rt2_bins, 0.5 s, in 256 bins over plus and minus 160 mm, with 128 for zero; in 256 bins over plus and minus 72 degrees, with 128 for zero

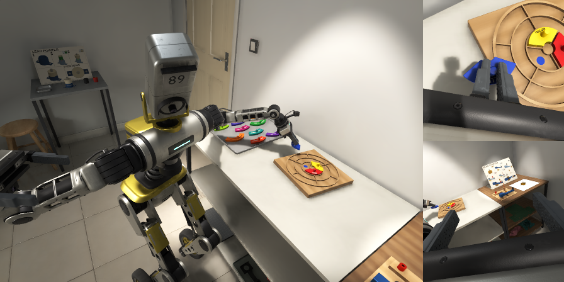R 162 -398 451, 73 68 -7, 68 -73 3, 110. L 285 646 97, 61 31 -73, 45 -89 0, 11. Base. Camera 639 -448 786, -55 63 -55, 74 67 3

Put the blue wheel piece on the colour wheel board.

0 128 128 128 128 128 128 0 183 88 128 128 128 70 255 128 128 128
